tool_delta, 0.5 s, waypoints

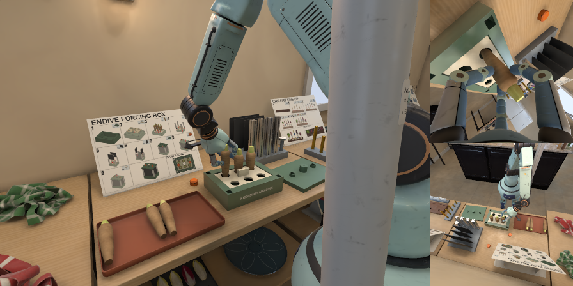R 33 308 710, 34 78 53, 40 -63 67, 33, tips 0 -23 145, 22 12 146, -22 12 146. Base. Camera 449, 0 34 94, 100 0 0

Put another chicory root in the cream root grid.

R501481524500500500485t500500500i487499495m513499495 B500500500
